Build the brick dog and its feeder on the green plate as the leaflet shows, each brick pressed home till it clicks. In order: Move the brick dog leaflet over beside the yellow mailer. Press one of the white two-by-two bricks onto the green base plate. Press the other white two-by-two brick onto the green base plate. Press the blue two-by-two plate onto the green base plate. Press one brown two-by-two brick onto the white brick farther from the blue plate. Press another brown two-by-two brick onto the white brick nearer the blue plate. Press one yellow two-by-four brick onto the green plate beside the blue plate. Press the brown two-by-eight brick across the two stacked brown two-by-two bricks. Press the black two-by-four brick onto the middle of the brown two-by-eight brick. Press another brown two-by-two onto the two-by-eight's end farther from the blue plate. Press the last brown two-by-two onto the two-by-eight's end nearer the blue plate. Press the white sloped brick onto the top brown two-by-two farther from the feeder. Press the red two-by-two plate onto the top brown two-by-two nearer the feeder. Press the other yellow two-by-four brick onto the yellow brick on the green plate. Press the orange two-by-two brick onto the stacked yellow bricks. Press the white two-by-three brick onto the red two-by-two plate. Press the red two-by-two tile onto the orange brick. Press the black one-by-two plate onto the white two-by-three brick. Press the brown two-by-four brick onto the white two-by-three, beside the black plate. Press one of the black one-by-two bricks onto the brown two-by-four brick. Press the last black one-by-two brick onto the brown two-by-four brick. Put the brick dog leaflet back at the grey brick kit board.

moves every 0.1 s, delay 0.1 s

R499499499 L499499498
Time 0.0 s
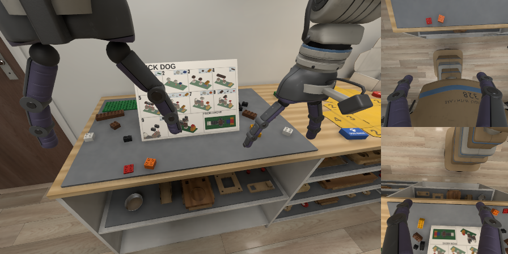C538 R547557310500600500402500482126t500426646i500574647e592484277 L475532285500600500598500518126t500575646i500426647e442474237 E490539

E490503
L499499499 E465512
R499498498 E434522
E410530
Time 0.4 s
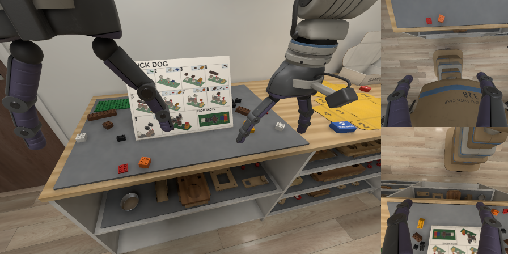C541 R536557315500600500404500471126t500426646i500574647e585483287 L469531282500600500596500530126t500575646i500426647e441473230 E483541

E406531
E423525
hold
hold
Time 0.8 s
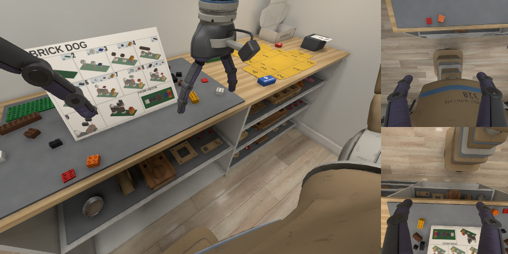C547 R506554324500600500419500442126t500426646i500574647e561481313 L453529270500600500581500559126t500575646i500426647e443471212 E465547

hold
hold
hold
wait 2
R500498499 L500498498
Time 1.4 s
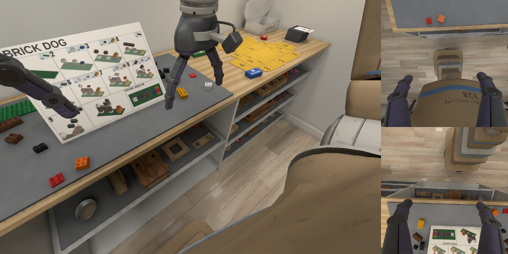C547 R502554324500600500422500438126t500426646i500574647e558481316 L451528268500600500578500562126t500575646i500426647e444471210 E462548

R500493499e497501508 L500494498e500495500
R500486498e496498513 L500487498e499487498
R500480498e495492512 L500480498e500480497
R500475498e496484505 L500475498e504478496
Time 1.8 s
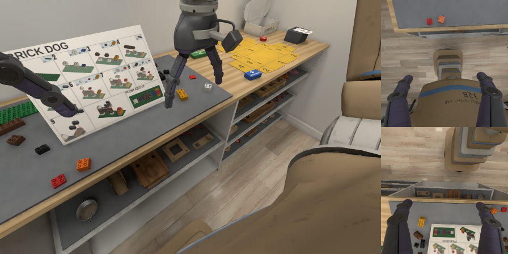C547 R502553324499600500422499438126t500426646i500574647e557484318 L451528269500600500578500562126t500575646i500426647e444471209 E462548

R500472498e497479499 L500472498e508479499
R500474498e498478498 L500474498e504479499
R500477498e498479499 L500477498e499478498
R499478499e498479500 L499478498e499478498
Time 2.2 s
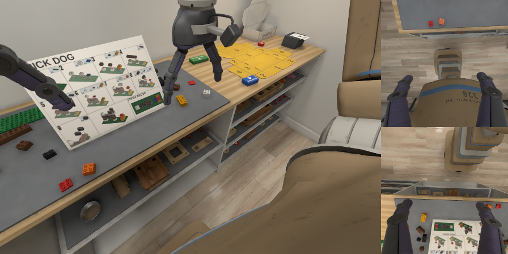C547 R501552325500600500421499438126t500426646i500574647e555485320 L450526269500600500578500562126t500575646i500426647e445471209 E462548

R499478499e499479500 L499478499e499478497
R500478498e499479500 L500479499e499478498
R500477498e499479499 L500478498e500479498
R500478499e499479500 L500478498e499479499
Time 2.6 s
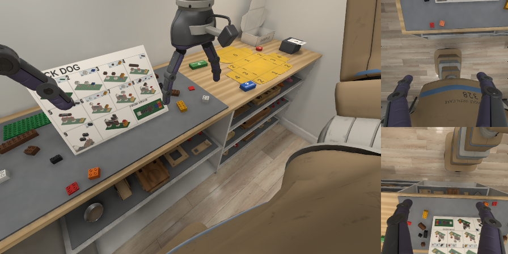C547 R500552326500600500422500438126t500426646i500574647e554485320 L449527270500600500578500562126t500575646i500426647e445471208 E462548

R500479499e499480500 L500479498e499479499
R500482498e499481501 L499482499e497480500
R500487498e499485503 L499486499e495482501
hold
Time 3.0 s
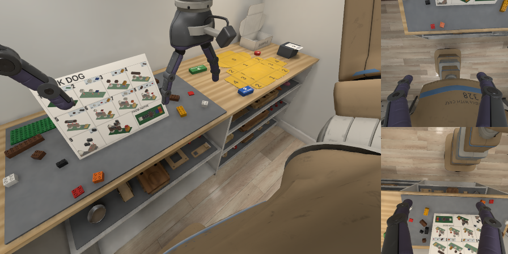C547 R500554327500600500422500438126t500426646i500574647e554485321 L449528271500600500578500562126t500575646i500426647e443469208 E462548

hold
R500498498
hold
hold
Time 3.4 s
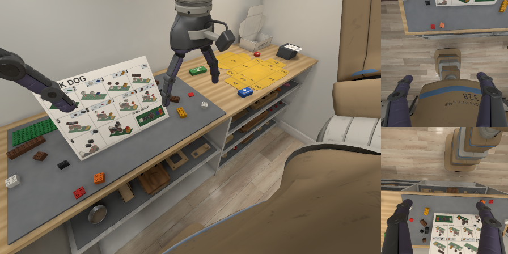C547 R500554327500600500422500438126t500426646i500574647e554485322 L449528271500600500578500562126t500575646i500426647e443469208 E462548

R485484498490493513500t500505500i500494500e515500500
R471470498480486526500t500512500i500488500e528509507
R468459504476482536500i500489500e531521517
R470455512477481540500t500510499i500490499
